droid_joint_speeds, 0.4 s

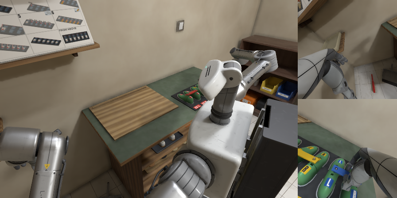R joints 91 132 -119 70 147 -48 -43, 228 -880 93, 13 13 -98, 92 -38 7, 5, tips 17 36 123, 19 65 124, 7 48 68, -11 47 60. L joints 28 79 8 129 78 -97 44, 521 428 250, 0 0 -100, -100 0 0, 104, tips 9 10 133, 25 -112 135, 7 -113 135, -11 -113 131. Torso joints 588. Base. Camera -2 511 761, 46 -69 -56, -84 -54 -3

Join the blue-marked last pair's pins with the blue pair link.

[0.05, -0.01, -0.08, -0.02, 0.02, 0.02, -0.04, 1.00, 0.000, 0.000, 0.000, 0.000, 0.000, 0.000, 0.000, 0.000, 0.000, 0.000, 0.000, 0.000, 0.00, 0.00, 0.00, 0.00, 0.00, 0.00, 0.00, 0.00, 0.000, 0.000, 0.000, 0.000, 0.000, 0.000, 0.000, 0.000, 0.000, 0.000, 0.000, 0.000, 0.000, 0.000, 0.000, 0.000]
